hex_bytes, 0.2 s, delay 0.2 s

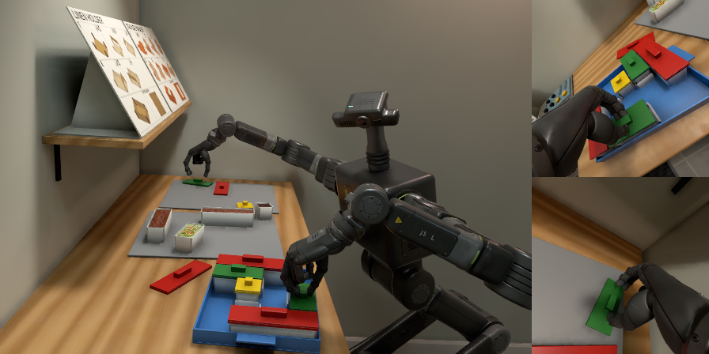R -236 462 1760, 0 100 0, -97 0 26, 52, tips 15 13 124, 24 80 125, 6 80 125, -10 40 66, -21 39 60. L 106 448 846, 0 100 0, 100 0 -7, 11, tips 14 -35 124, 23 -61 125, 7 -60 125, -10 -43 56, -22 -42 51. Base. Camera 1365, 2 25 97, 100 -7 0

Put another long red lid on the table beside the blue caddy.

8017F08868018007F28F37FF8308008007D08008007D08008008008008008008007FC8017F6800800800FFF7FE8CF84C80F7A581F80C788838800800800800800800800800800
